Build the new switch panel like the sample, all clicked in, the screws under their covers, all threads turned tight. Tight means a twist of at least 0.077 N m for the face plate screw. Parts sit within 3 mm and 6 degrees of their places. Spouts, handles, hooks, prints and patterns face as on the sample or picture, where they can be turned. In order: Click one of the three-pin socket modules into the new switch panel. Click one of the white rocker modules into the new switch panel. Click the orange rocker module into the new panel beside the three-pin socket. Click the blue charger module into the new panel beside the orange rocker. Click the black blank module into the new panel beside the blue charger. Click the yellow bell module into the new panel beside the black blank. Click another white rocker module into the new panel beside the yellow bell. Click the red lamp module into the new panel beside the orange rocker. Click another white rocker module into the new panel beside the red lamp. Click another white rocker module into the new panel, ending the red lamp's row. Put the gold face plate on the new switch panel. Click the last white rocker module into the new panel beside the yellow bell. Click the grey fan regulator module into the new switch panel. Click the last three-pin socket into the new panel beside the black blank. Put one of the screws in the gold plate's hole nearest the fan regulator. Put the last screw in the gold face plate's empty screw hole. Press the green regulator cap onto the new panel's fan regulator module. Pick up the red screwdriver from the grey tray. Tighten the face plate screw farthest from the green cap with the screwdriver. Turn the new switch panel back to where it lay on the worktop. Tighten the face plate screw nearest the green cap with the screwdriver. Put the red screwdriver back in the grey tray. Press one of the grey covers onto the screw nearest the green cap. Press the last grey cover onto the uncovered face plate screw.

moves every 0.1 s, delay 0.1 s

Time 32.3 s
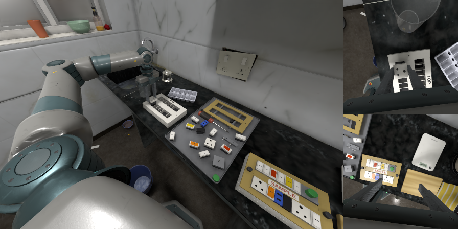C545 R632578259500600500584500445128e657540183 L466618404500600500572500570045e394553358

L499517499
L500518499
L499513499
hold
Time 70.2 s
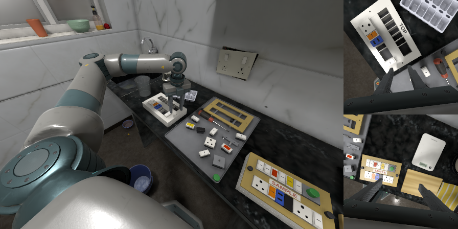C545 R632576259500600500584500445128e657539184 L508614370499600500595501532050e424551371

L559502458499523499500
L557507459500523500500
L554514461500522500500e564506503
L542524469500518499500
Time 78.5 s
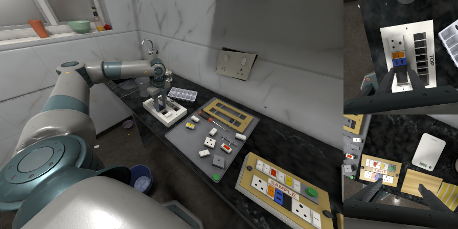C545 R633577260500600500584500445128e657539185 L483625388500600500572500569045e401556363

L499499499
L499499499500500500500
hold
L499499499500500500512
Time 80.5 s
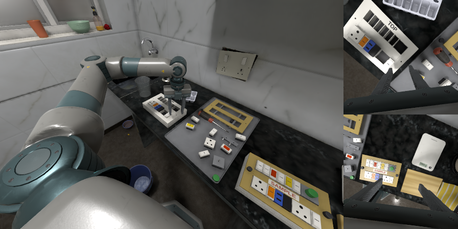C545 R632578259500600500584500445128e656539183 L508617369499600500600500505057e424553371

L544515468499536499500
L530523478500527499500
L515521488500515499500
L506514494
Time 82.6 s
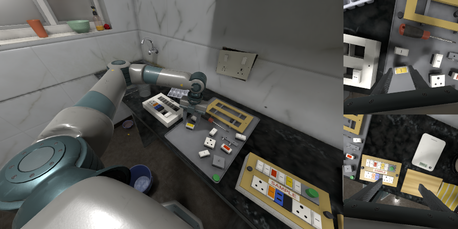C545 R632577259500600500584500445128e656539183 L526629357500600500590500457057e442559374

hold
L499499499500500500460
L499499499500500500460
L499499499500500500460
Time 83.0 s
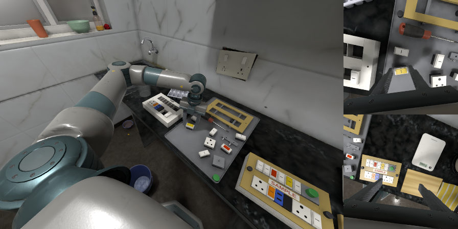C545 R632577259500600500584500445128e656539183 L526630358500600500590500457048e442560374

L499499500500500500490
L499499500500500500490
L499499500500500500490
L499497499
L499484499
L498469500500499500500
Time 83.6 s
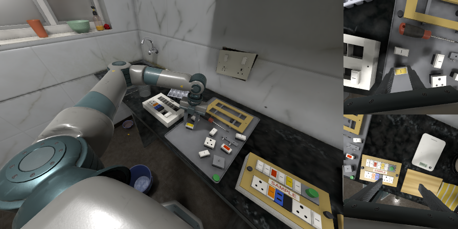C545 R632577259500600500584500445128e656539183 L526630357500600500590500457045e443560374

L495454505500494500500
Re500499502 L490449512500487500500e490471499
L481459526500476500500
L471474540500468500500
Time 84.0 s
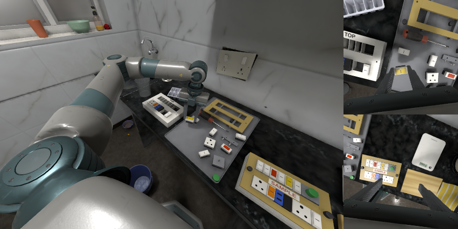C545 R632577259500600500584500445128e656539183 L525618359500600500592500462045e441553374

L464489549500462500500
L461496554500460500500
L460499555500459500500
L461500555501459500500
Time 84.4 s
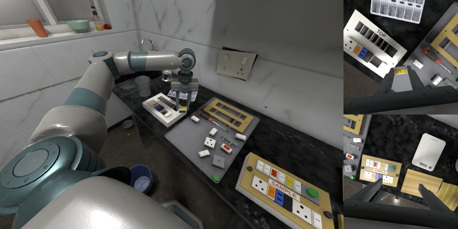C545 R632577259500600500584500445128e656539183 L513611376500600499600500507045e430550372

L461500554501459500500e474500493
L462502553501460501500e480498494
L467507545501464501500
L474512535501470500500
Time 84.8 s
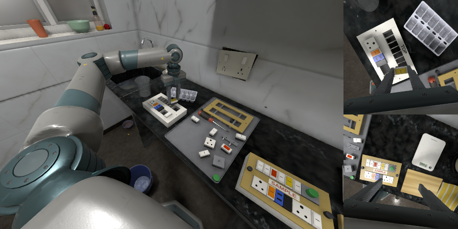C545 R632577259500600500584500445128e656539183 L501612394500600499586501551045e420550370

L484510521501481500500
L492506509501490500500
hold
hold
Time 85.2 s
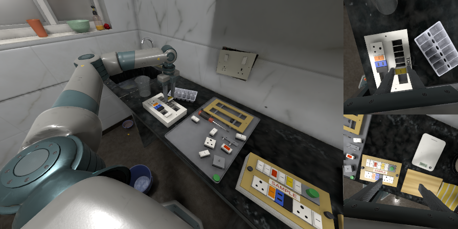C545 R632577259500600500584500445128e656539183 L496615401500600500572500569045e417551369

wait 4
L501498499
hold
hold
hold
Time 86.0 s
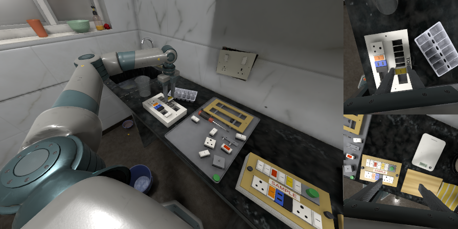C545 R632577259500600500584500445128e656539183 L496615401500600500572500569045e417551369

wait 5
L498504500
L497509500
L497512500
L498513500
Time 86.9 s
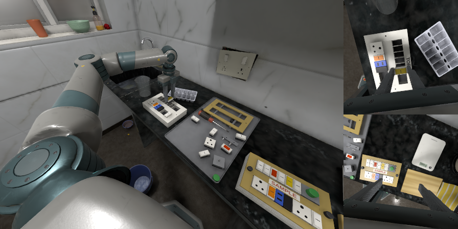C545 R632577259500600500584500445128e656539183 L496616401500600500572500569045e417552369

L498513500
L499514499
L499515499
L500517499
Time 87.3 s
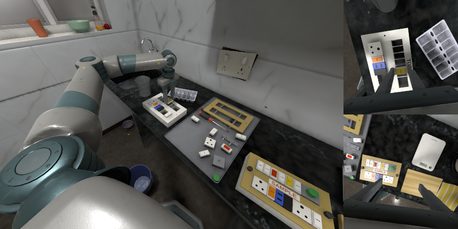C545 R632577259500600500584500445128e656539183 L495621402500600500572500569045e417554369

L499521499
L499522499
L499520499
hold
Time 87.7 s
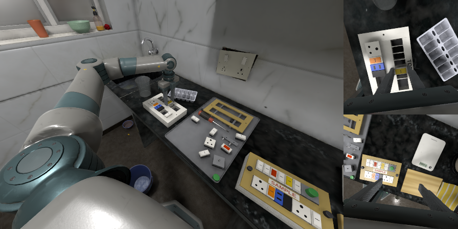C545 R632577259500600500584500445128e656539184 L495625402500600501572500569045e417556370

hold
hold
L499508499
L499502499
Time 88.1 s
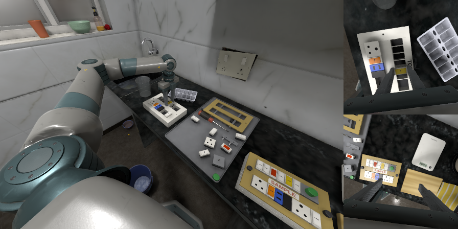C545 R633577260500600500584500445128e657539185 L496625403500600500572499569045e417556370

L499500499
L499500499500500500512
hold
hold
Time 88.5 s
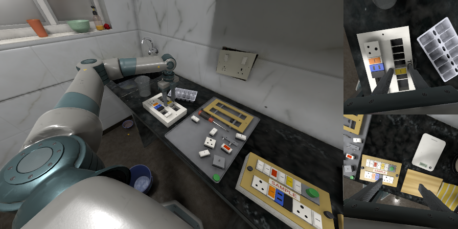C545 R632577259500600500584500445128e656539183 L495625402500600500572500569057e416556369

hold
L500496499
L501485498
L505473495
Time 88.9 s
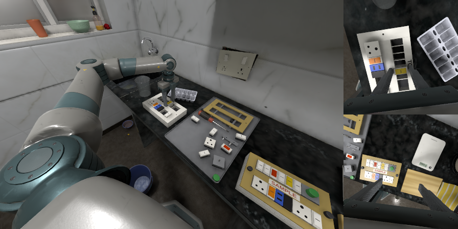C545 R632577259500600500584500445128e656539183 L495625402500600500572500569057e416556369

L518473482
L533481469e524490507
L544491459
L549496455499499501500
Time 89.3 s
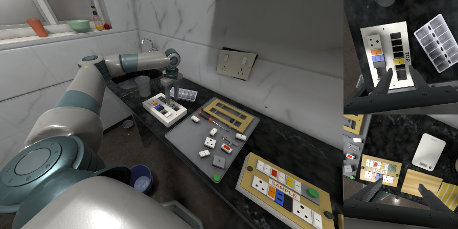C545 R632577259500600500584500445128e657539183 L502617396501600500572499569057e419553370

L549499454
L550499454
L549499454
L549499454
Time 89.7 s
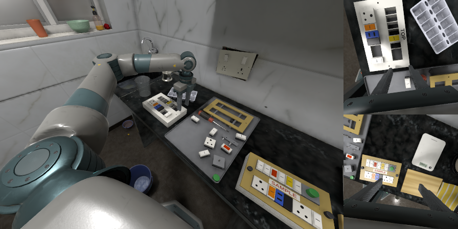C545 R632577259500600500584500445128e656539183 L519617381499600500571501570057e432552373

L549499453e552497504
L549500454
L549499454500499499500
L549500454
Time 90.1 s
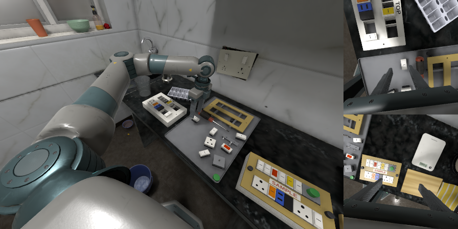C545 R632576259500600500584500445128e656538183 L535616366499600500571501570057e449550375

L548503454
L546509457
L536516466
L524521477
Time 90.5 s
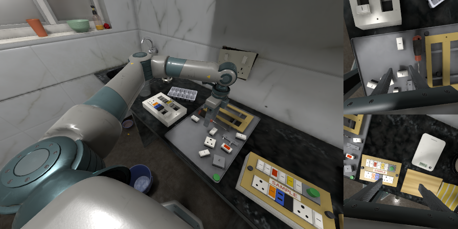C545 R632576259500600500584500445128e656538183 L551617351499600500571500571057e467551373

L512519488
L504513495
L500506498
hold
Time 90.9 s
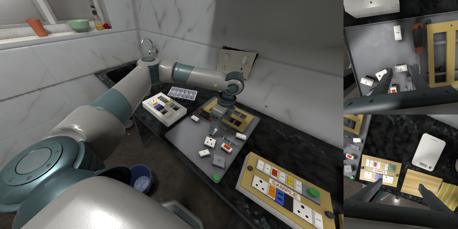C545 R632576259500600500584500445128e656538183 L556623346500600500571500571057e475555372

hold
hold
hold
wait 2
L498500500
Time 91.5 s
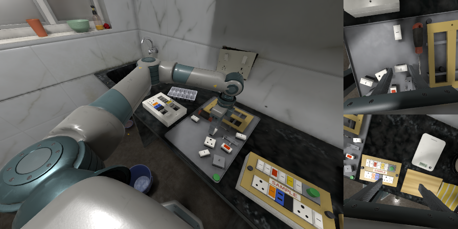C545 R632576259500600500584500445128e656538183 L556624346500600500571500571057e475555372

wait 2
Re500495501 L498504501
L498509501
L499513500500499500500
L499514500
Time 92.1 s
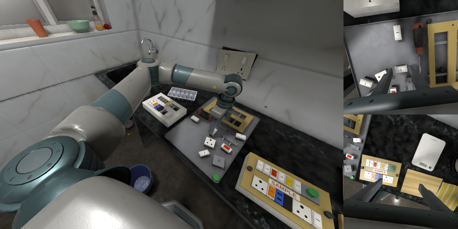C545 R632577259500600500584500445128e656538183 L556625347500600500571500571057e475556372

hold
L499504500
hold
L498500499500500500460
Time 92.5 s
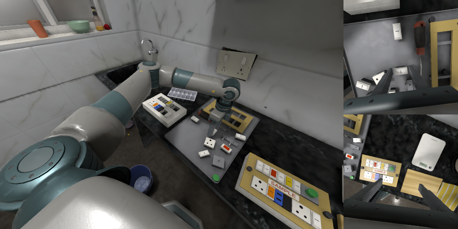C545 R632578259500600500584500445128e656539183 L556630347500600500570500571057e475559372

L498499499500500500460
L499499500500500500460
L499499500500500500490
L499496500500500500490
L499483499500501500490
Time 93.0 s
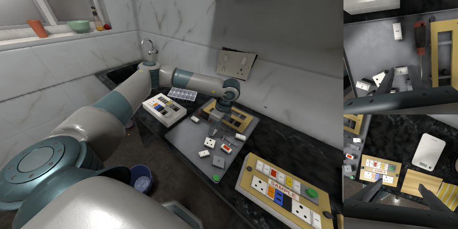C545 R632577259500600500584500445128e656539183 L556630347500600500570500571045e475559372

L498468500
L493454505
L485450512
L472460524
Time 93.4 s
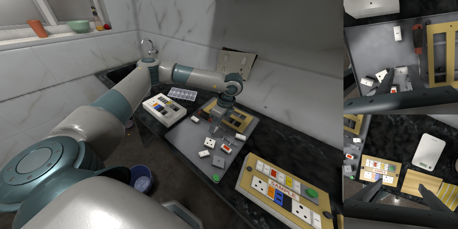C545 R632578259500600500584500445128e656539183 L556622347500600500571500571045e474555372

L461475534
L452488542
L449495545
L448498546e446500502
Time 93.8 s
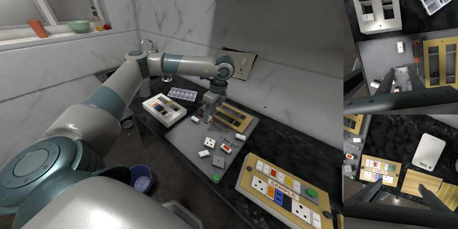C545 R632577259500600500584500445128e656539183 L545612357500600500571500571045e462549374

L448500545e447499499
L448500545501501500500
L448500545
L449498546
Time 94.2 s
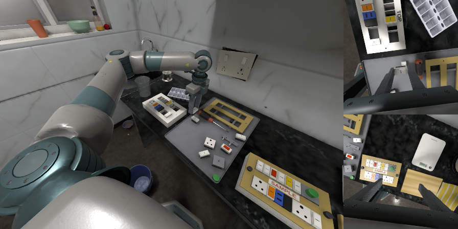C545 R632577259500600500584500445128e656538183 L528611372500600499571500570045e443548374

L448498546
L448499545
L448499545e465500492
L449500545e469499492
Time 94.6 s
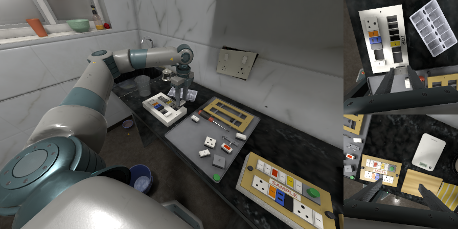C545 R632576259500600500584500445128e656538183 L512610388500600500572500570045e428549372

L450502544500501500500e472500492
L457508537e478503493
L466512529
L480510517
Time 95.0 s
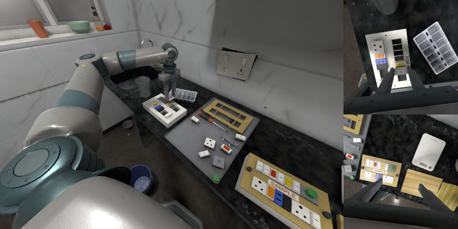C545 R632578259500600500584500445128e656539183 L495613402500600499572500569045e417551369

L490505508501500501500
hold
hold
hold
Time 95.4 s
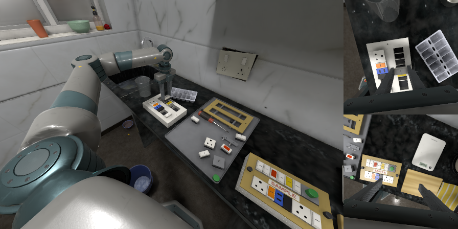C545 R632578259500600500584500445128e656539183 L490616407500600499572501569045e415552368

hold
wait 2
L501499499
hold
hold
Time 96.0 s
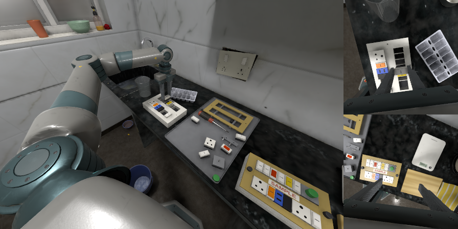C545 R632578259500600500584500445128e656539183 L490616407500600500572501569045e415552368

hold
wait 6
L499504498
L500508497
L500512497501499499500
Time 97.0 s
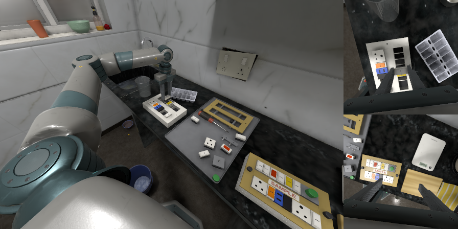C545 R632578259500600500584500445128e656539183 L491616407500600500572501569045e415552368

L500512498
L499513498
L499513498
L499515499
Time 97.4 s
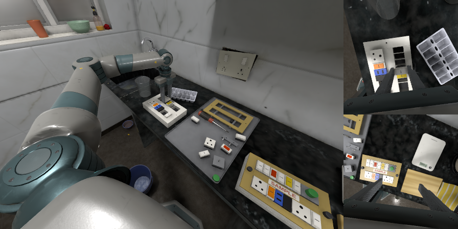C545 R632578259500600500584500445128e656539183 L491621406500600500571499570045e414554368

L499517499
L499520499
L499520499
L499519499
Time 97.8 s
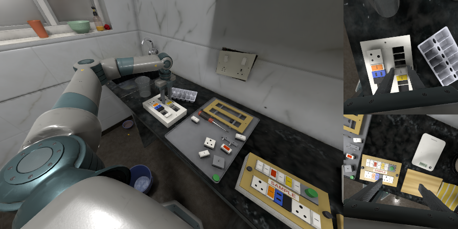C545 R632578259500600500584500445128e656539183 L491625407501600501571499570045e414556368

hold
hold
hold
hold
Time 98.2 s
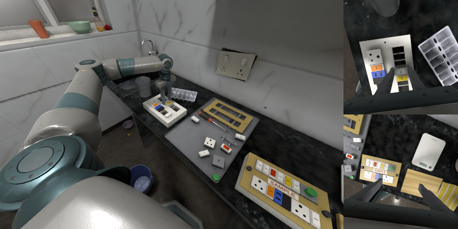C545 R632578260500600500584500445128e656539184 L491626407500600500571500570045e415556369

L499508499
L499501499
L499500499
hold
hold
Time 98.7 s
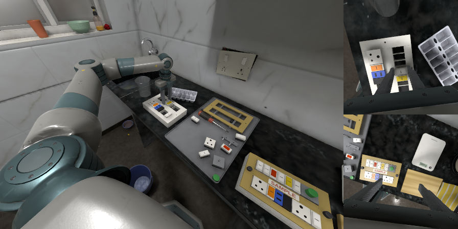C545 R632578259500600500584500445128e656539183 L491625407500600500571500570045e415556368

L500500499500501500512
hold
L500499499
hold
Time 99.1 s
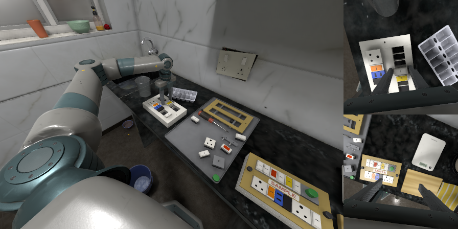C545 R632577259500600500584500445128e656539183 L491626406500600500572500569057e415556368

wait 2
L500497499500499500500
L502485496500495500500
L506473491500491500500
L519472477500484500500
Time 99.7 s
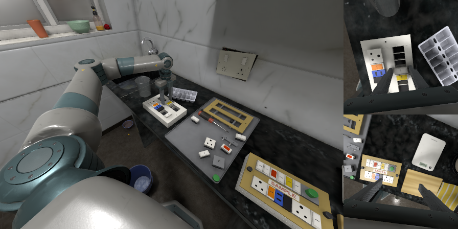C545 R632578259500600500584500445128e656539183 L491623406500600500570500571057e415556368

L532481462500478500500
L542492450500475500500e526496509
L546497446500474500500e531497510
L547499445500474500500e536497509
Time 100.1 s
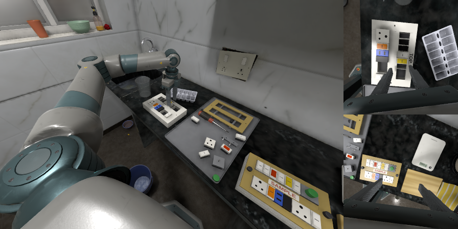C545 R632578259500600500584500445128e656539183 L502618394500600500551500586057e419553369

L547499444499474500500e540500510
L546499444499474500500e543500509
L546499444499474500500e546499508
L546500445500474499500
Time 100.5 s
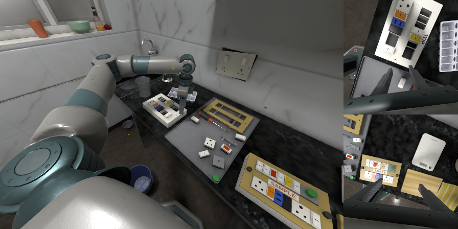C545 R632578259500600500584500445128e656539183 L518618376499600500523500597057e431553373

L547500445500474499500
L547499445500474499500
L547499445499473500500
L546499445499473500500
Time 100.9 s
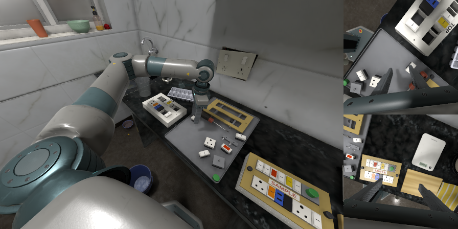C545 R632577259500600500584500445128e656538183 L533617357500600500493500600057e448551375

L546499445500473500500
L546499445500473499500
L546500445500473499500e564498488
L546503445500473499500
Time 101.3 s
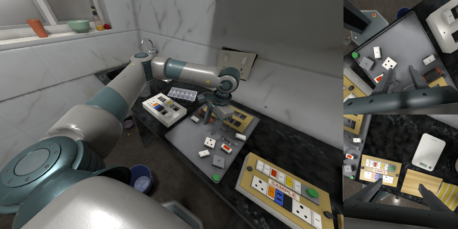C545 R632577259500600500584500445128e656538183 L547617341499600500467499594057e469551373

L544507448500474500500
L535516458500477499500
L524522471499482499500
L511520484499488499500
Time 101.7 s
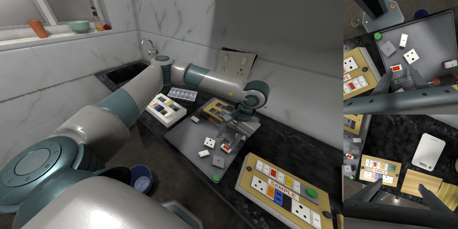C545 R632578259500600500584500445128e656539183 L562620324499600500440499580057e489552368

L503514493
hold
L499502499
hold
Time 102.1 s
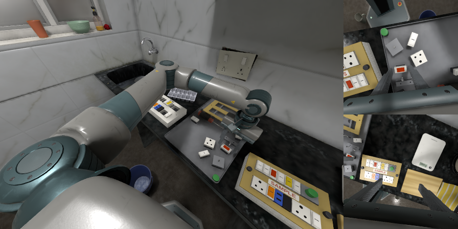C545 R632577259500600500584500445128e656539183 L565625320500600500432500574057e493556366

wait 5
L498499500
hold
hold
L499504500501501500500
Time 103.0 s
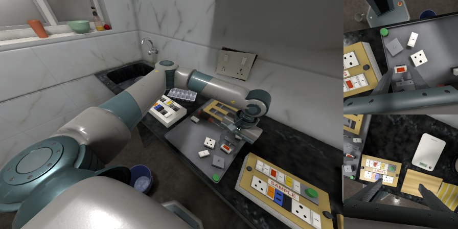C545 R632578259500600500584500445128e656539183 L565625321500600500432500574057e493556366

L500510500
L500513499
L499513500
L499508500
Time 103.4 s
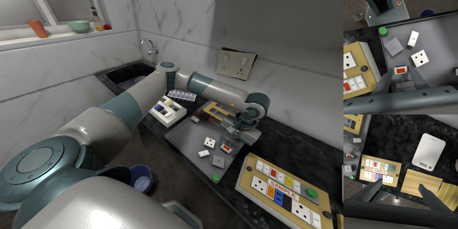C545 R632578259500600500584500445128e656539183 L565629321500600500433500574057e494558366

hold
hold
hold
L499500499500500499460
L498500500500500499460
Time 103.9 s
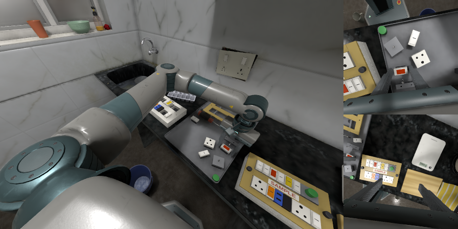C545 R632578259500600500584500445128e656539183 L565630321500600500433500574057e494559366

L498500500500500500460
L498499500500500500490
L499490500500500500490
L499474500500500500490
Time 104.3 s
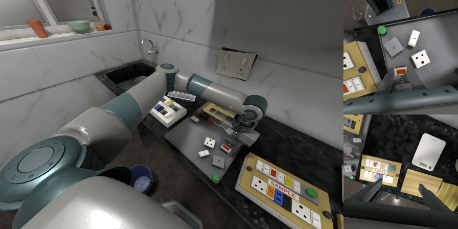C545 R632578259500600500584500445128e656539183 L565630321500600500433500574045e493559366

L495458504500503500500
L488449511499510500500
L477455523499517500500
L466469537499522500500
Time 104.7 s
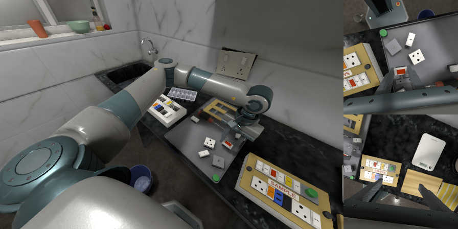C545 R632578259500600500584500445128e656539183 L564620322500600500436500577045e492553367

L457484547500524500500
L452493553500524500500e439496515
L451497554500524500500
L450499554501524501500
